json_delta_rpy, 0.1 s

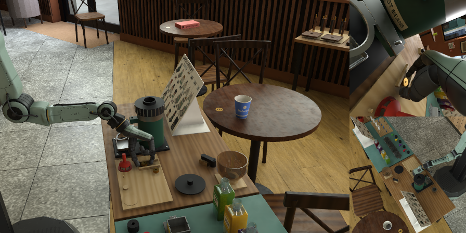R 600 -164 829, 0 -47 -88, 100 4 -2, 22, tips 20 27 149, 20 84 150, 8 52 89, -13 48 80. Base. Camera 446 -1311 1680, 21 85 -49, 97 -25 -1

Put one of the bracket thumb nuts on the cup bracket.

{"arm": {"position": {"x": 0.1, "y": 0.0, "z": -0.4}}}
